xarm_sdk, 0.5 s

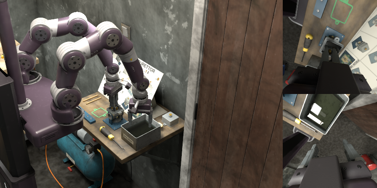R 372 -271 184, 1 0 -100, 70 -71 0, 79. L 418 2 124, 0 0 -100, 96 28 0, 12. Base. Camera -500 -1341 1255, 53 64 -55, 77 -63 0
right.set_servo_cartesian([372.4, -271.2, 183.6, 179.7, -0.3, 44.8])
right.set_gripper_position(719)
left.set_servo_cartesian([417.9, 2.4, 124.0, 179.8, 0.1, 106.1])
left.set_gripper_position(105)
base.move(0.0, 0.0, 0.0)

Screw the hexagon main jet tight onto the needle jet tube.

right.set_servo_cartesian([372.5, -271.2, 183.5, 179.7, -0.2, 44.8])
left.set_servo_cartesian([418.1, 2.7, 124.2, 179.9, 0.1, 90.6])
left.set_gripper_position(0)
base.move(0.1, 0.1, 0.0)
